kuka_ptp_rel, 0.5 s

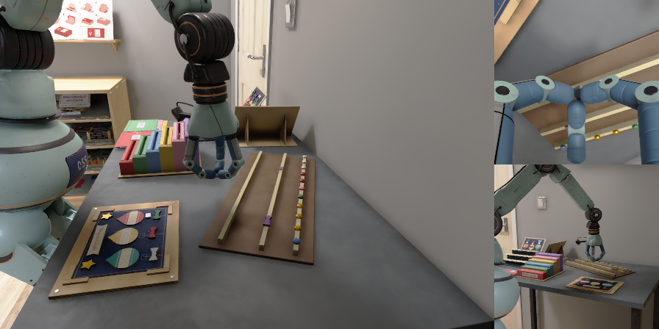R joints 37 32 100 12 38 -61, 401 -310 74, 6 0 -100, 97 24 6, 8, tips 0 -12 133, 11 6 133, -10 5 133. Torso joints 257. Base. Camera 349 -848 336, 18 90 -40, 98 -19 2

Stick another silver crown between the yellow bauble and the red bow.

PTP_REL {A1 10.45, A2 -1.20, A3 7.86, A4 7.95, A5 -5.66, A6 23.17}
GRIP(0.0)
